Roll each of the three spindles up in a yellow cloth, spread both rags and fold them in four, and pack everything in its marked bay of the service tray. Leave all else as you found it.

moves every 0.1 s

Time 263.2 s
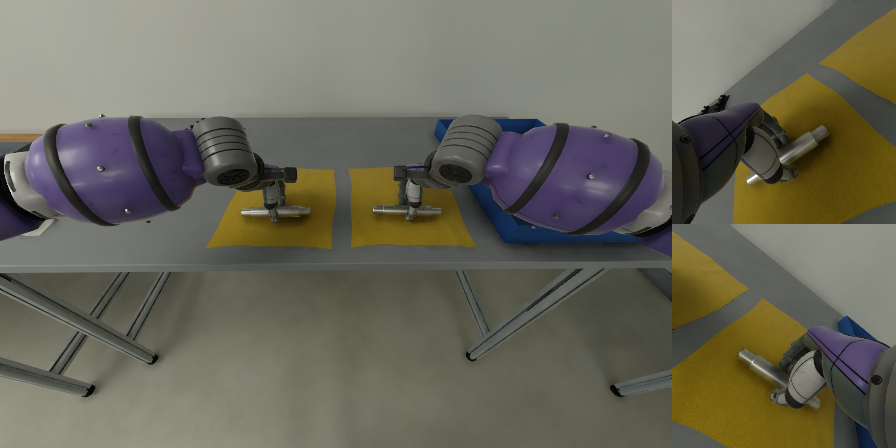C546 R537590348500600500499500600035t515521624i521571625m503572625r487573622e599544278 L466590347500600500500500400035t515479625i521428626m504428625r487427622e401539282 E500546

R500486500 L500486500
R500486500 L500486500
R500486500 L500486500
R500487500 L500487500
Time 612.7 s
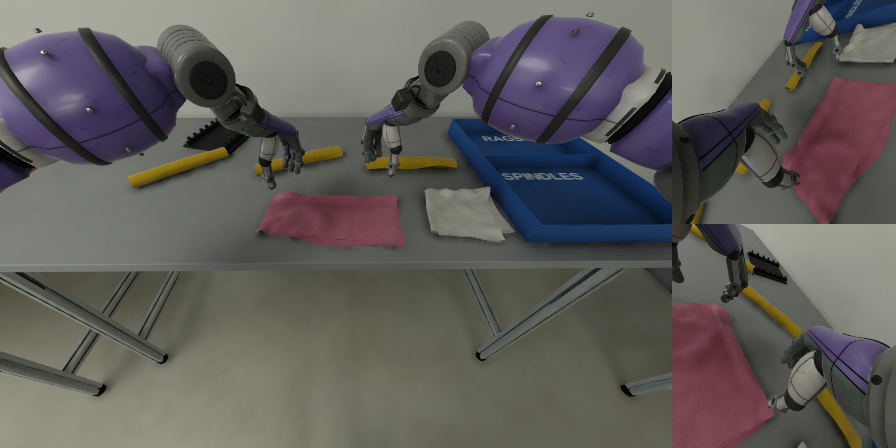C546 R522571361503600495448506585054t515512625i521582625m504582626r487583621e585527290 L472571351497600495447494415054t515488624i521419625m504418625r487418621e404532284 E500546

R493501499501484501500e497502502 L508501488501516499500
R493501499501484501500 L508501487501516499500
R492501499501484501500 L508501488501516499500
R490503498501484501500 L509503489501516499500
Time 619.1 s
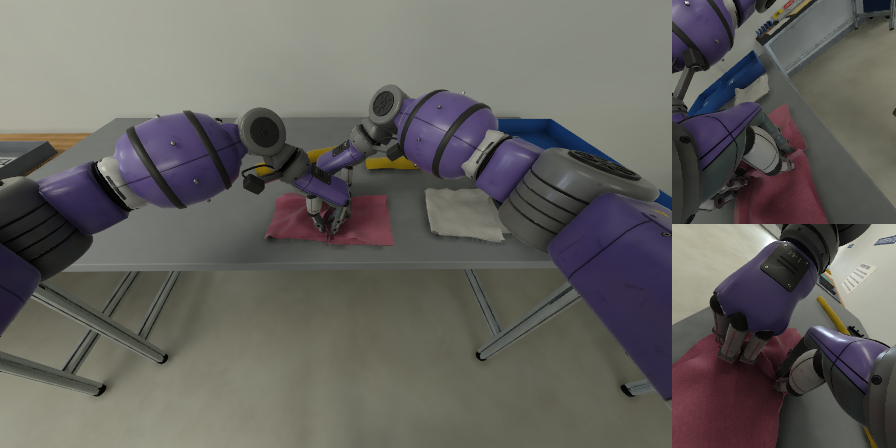C546 R496592357497600500400497500000t515536625i521552626m504550626r487547622e560544298 L495592334502600500400502500005t514468625i521448626m504449626r487452622e415547290 E500546

Lt502483496i499507497
hold
Rt501514496 Lm501504499
hold
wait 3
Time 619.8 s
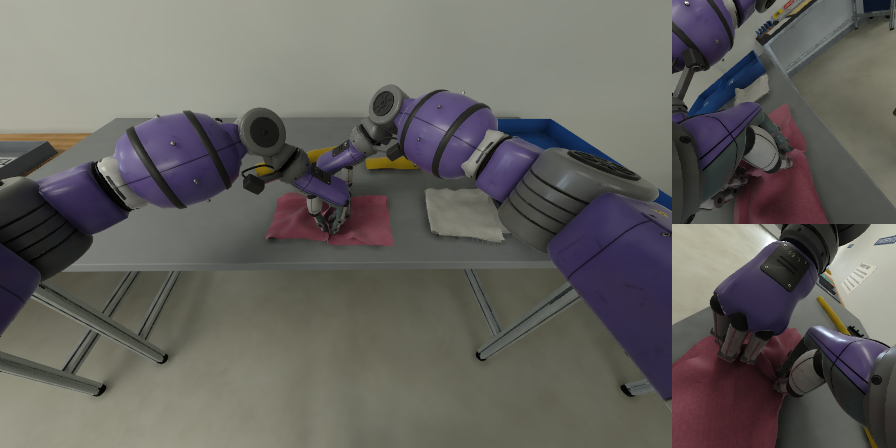C546 R496592357497600500400497500000t515535625i521551626m503549626r487547622e560544298 L495592334502600500400502500001t513465625i521448626m504449626r487452622e415547289 E500546

R501498501 L499498500
R500493501 L499494500
R500486501 L499487500
R499481500 L499481500
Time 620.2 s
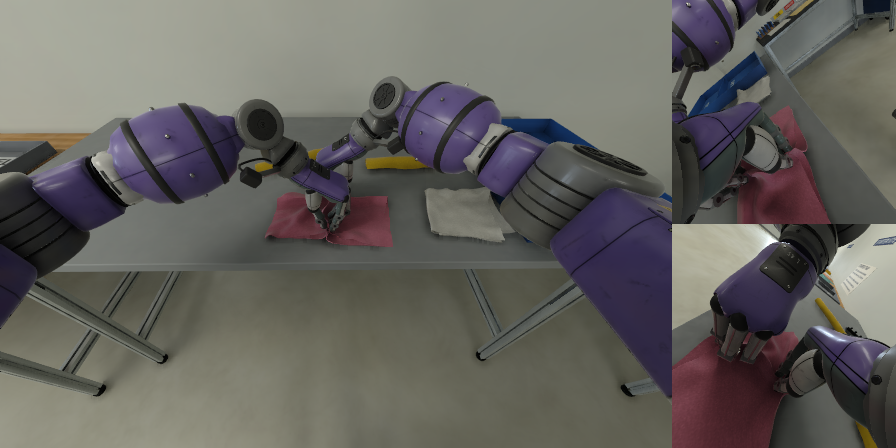C546 R496588357497600500400497500000t515535625i521551626m503549626r487547622e560542298 L495588334502600500400502500001t513464625i521448626m504449626r487452622e415546289 E500546

R499480500 L499479500
R499480500 L499480500
R497479500 L497480499
R496480499 L496480499
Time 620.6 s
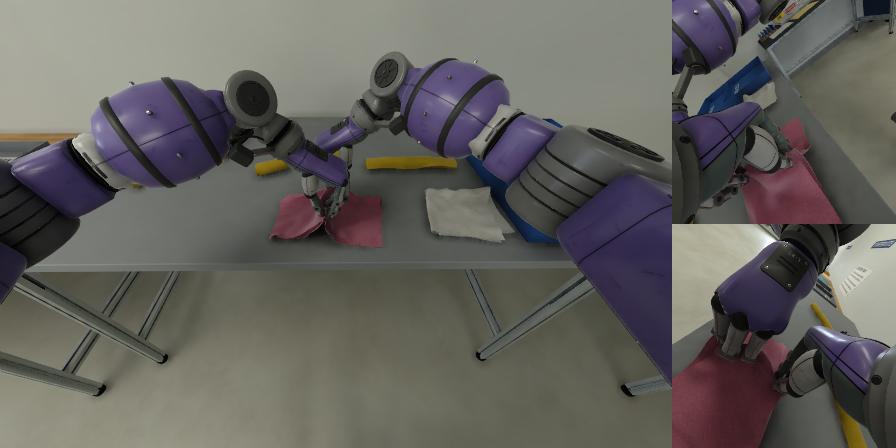C546 R495579357497600500400497500000t515535625i521551626m503549626r487547622e560538299 L494579334502600500400502500001t513464625i521448626m504449626r487452622e414542290 E500546

R495480499e498486501 L496481499
R495481499 L496481498
R495481499 L495480498e496489499
R494482498 L494481498e496489499
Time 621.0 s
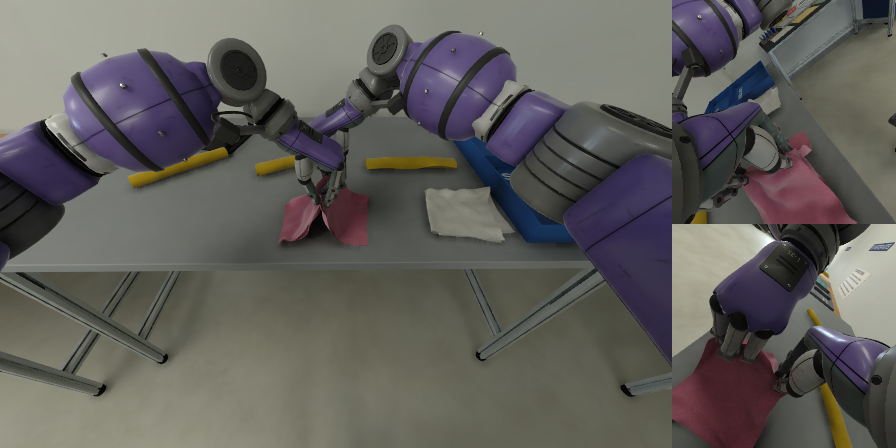C546 R493571357497600500400497500000t515535625i521551626m503549626r487547622e559533299 L492571333502600500400502500001t513464625i521448626m504449626r487452622e413539290 E500546

R494480498 L493481499e496488499
R494481498 L494481498
R494481498 L494481498
R494482498 L494482498
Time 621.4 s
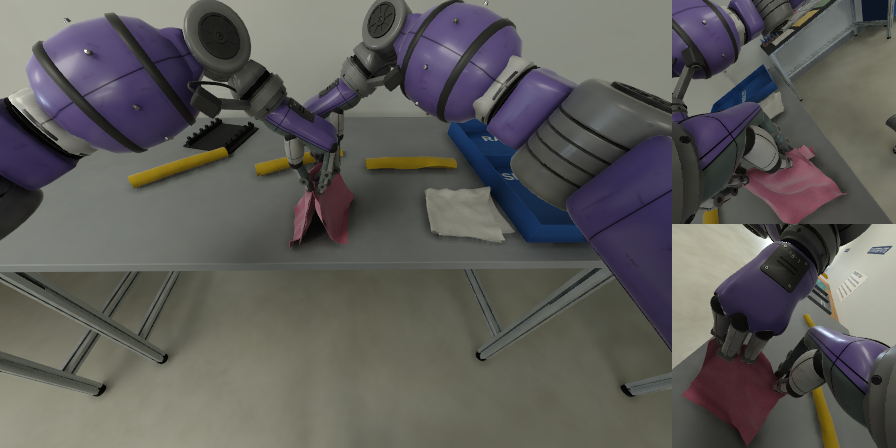C546 R491564356497600500400497500000t515535625i521551626m503549626r487547622e557529299 L490564333502600500400502500001t513464625i521448626m504449626r487452622e411534289 E500546

R493481498 L493482498
R493482498 L493482498
R495486498 L494485498
R496489499 L496489499
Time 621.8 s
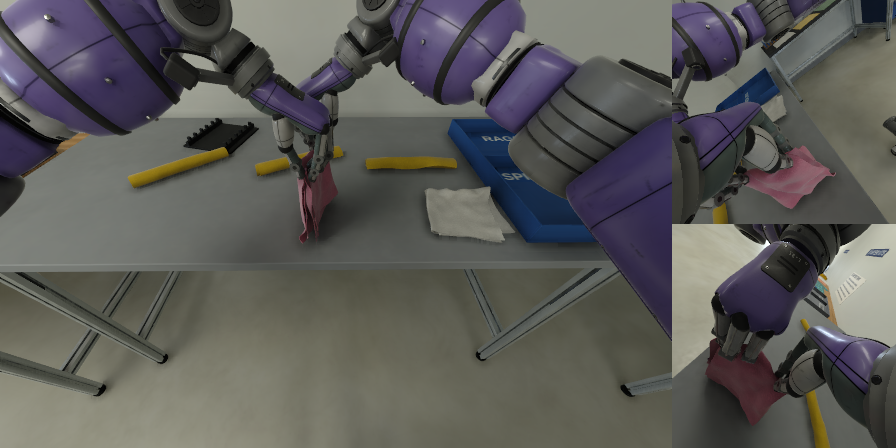C546 R489557355497600500400497500000t515535625i521551626m503549626r487547622e554525300 L487557332502600500400502500001t513464625i521448626m504449626r487452622e410531289 E500546

R498494500 L498495499
R499498500
hold
L500500500
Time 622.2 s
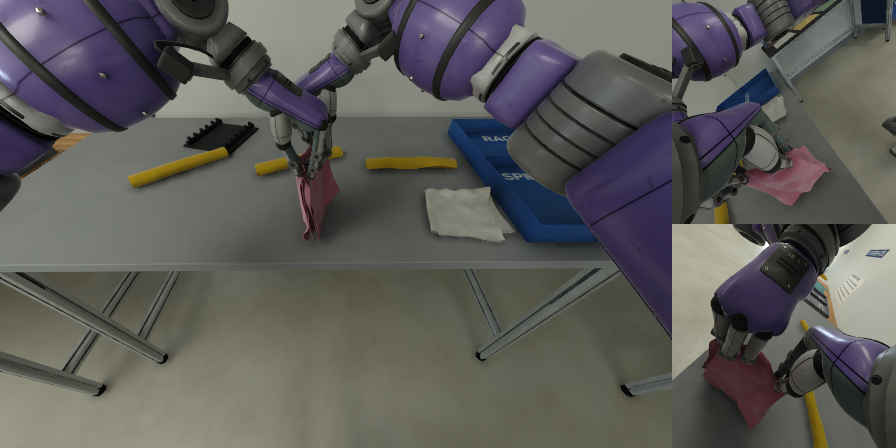C546 R488555355497600500400497500000t515535625i521551626m503549626r487547622e554524299 L486555332502600500400502500001t513464625i521448626m504449626r487452622e410531288 E500546

hold
hold
hold
hold
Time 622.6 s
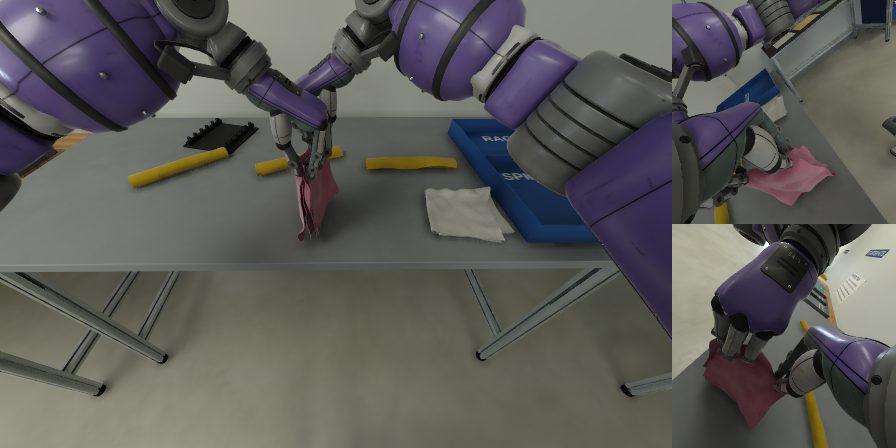C546 R488555355497600500400497500000t515535625i521551626m503549626r487547622e554524299 L486555332502600500400502500001t513464625i521448626m504449626r487452622e410531288 E500546

hold
hold
hold
hold
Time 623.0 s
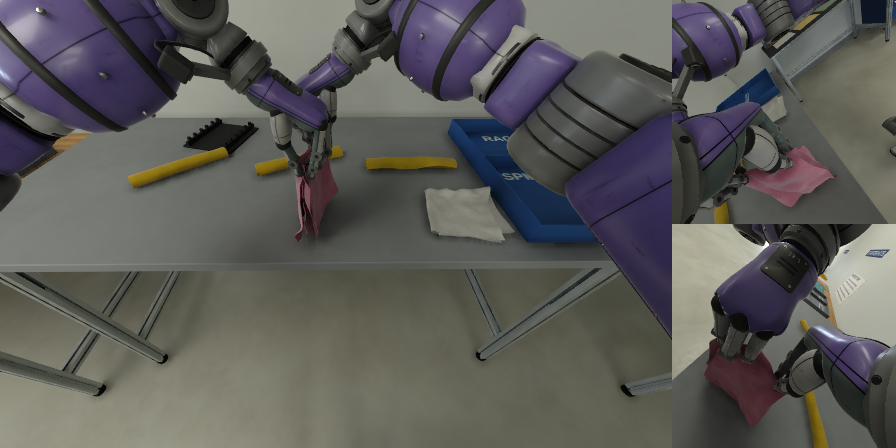C546 R488555355497600500400497500000t515535625i521551626m503549626r487547622e554524299 L486555332502600500400502500001t513464625i521448626m504449626r487452622e410531288 E500546

hold
hold
hold
hold
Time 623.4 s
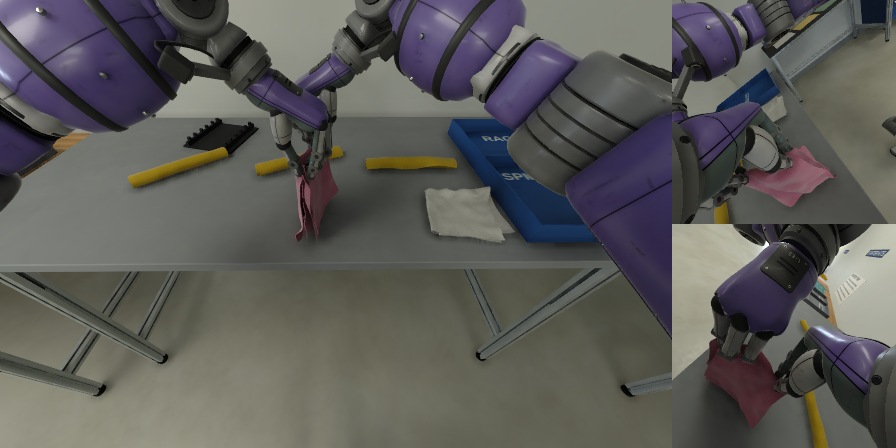C546 R488555355497600500400497500000t515535625i521551626m503549626r487547622e554524299 L486555332502600500400502500001t513464625i521448626m504449626r487452622e410531288 E500546

hold
R501500500500500502500 L501500500500500502500
R503500501500500505500 L502500500500500505500
R505501501500500508500 L505500500500500508500
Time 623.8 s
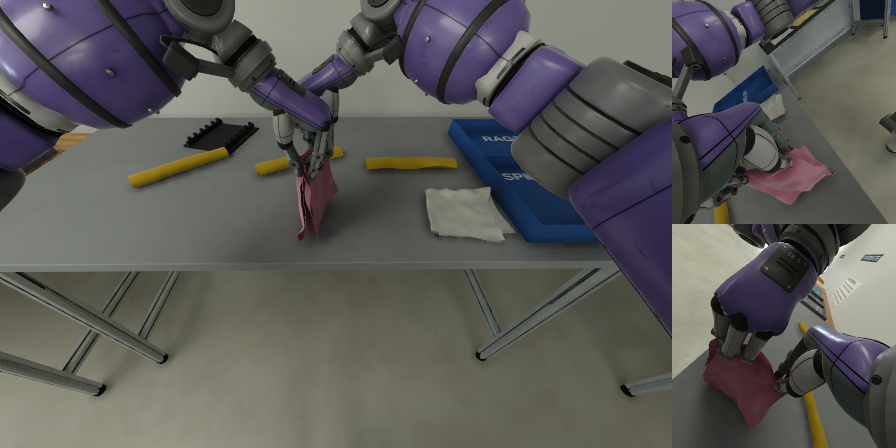C546 R488555355493600500400493500000t515535625i521551626m503549626r487547622e555525299 L487555332497600500400497500001t513464625i521448626m504449626r487452622e411530289 E500546

R506501501500500511500 L506501500500500511500
R506501501500500512500 L506502500500500512500
R507502500500500512500 L506501501500500512500
R506502500500500512500 L506501501501500512500
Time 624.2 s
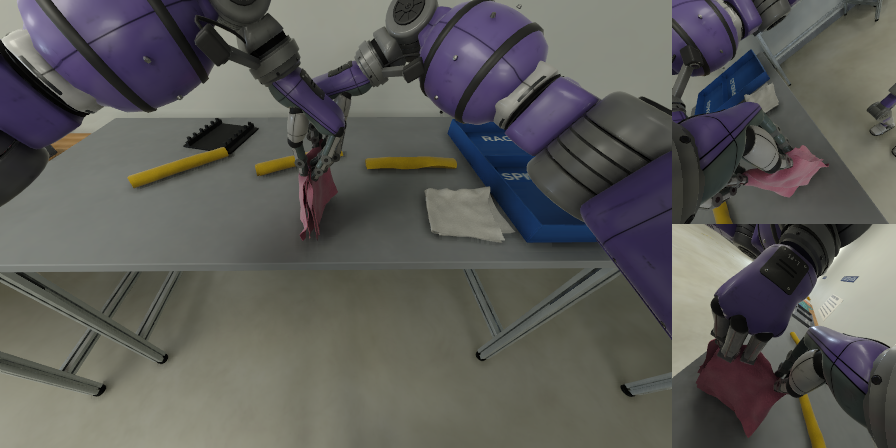C546 R490556355478598500402478500000t515535625i521551626m503549626r487547622e562532298 L488556332482598499402482500001t513464625i521448626m504449626r487452622e418525292 E500546

R507502501500500512500e516513496 L507501500501500512500e519485505
R508503501500500511500 L508503500500500511500
R512505501500500511500 L511504500500500511500
R516507501500500509500 L517506501500500509500
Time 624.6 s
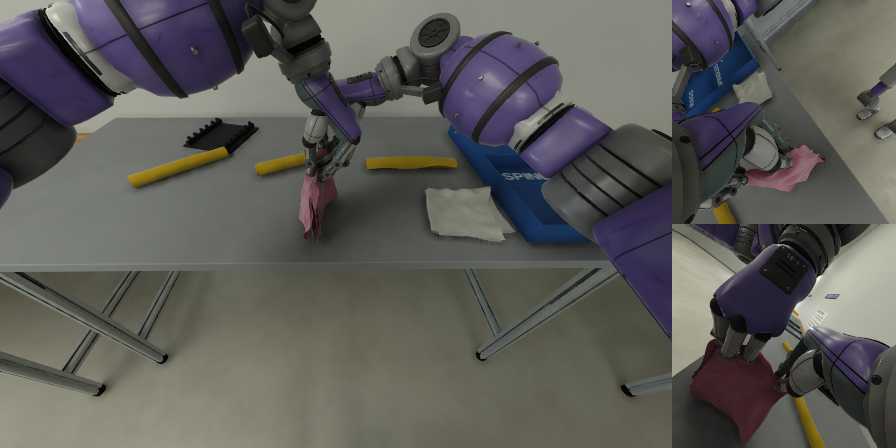C546 R494557355460592500408460500000t515535625i521551626m503549626r487547622e569538297 L492557332464593500407464500001t513464625i521448626m504449626r487452622e427520295 E500546

R521509502500500507500 L521509502500500506500
R525511502500500505500 L525511502500500505500
R527513503500500504500 L527513502500500504500
R527514503 L527514502
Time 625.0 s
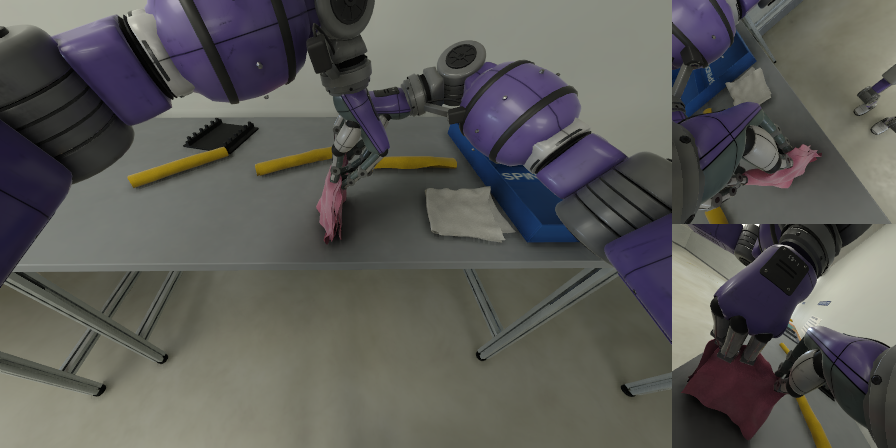C546 R504562356454589500411454500000t515535625i521551626m503549626r487547622e575543294 L503562333458591499409458501001t513464625i521448626m504449626r487452622e438520298 E500546

R525515503 L526515502501500501500
R520513502 L520513502
R515510502 L515510501
R508505501 L507505501
